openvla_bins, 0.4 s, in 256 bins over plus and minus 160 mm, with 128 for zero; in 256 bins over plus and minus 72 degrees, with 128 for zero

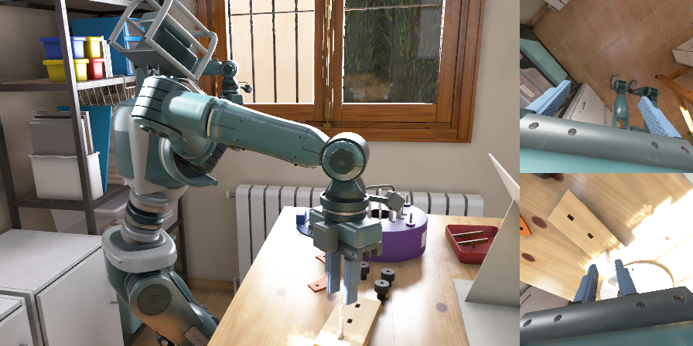R 125 178 683, 2 97 25, 52 20 -83, 28. L -102 -173 1664, 3 96 27, 48 22 -85, 110. Base. Camera 465, -3 -96 -27

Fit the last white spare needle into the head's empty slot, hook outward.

129 130 127 128 108 123 65 128 128 128 128 128 128 255 128 128 128
